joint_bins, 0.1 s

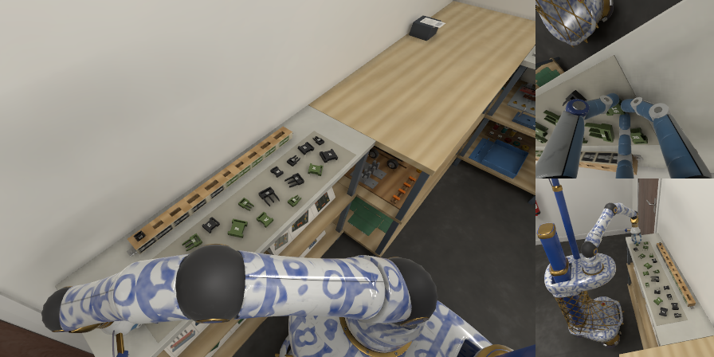R joints -52 57 -12 70 -2 64 13, 472 354 18, 2 -26 -97, 84 53 -12, 15, tips 0 -18 147, 2 1 143, -23 13 149. Torso joints 508. Base. Camera 101 283 793, 45 -45 -77, -73 -69 -2

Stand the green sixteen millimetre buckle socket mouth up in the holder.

130 111 124 155 130 105 134 21 128 128 128 128 128 128 128 128 128 128 128 128 128
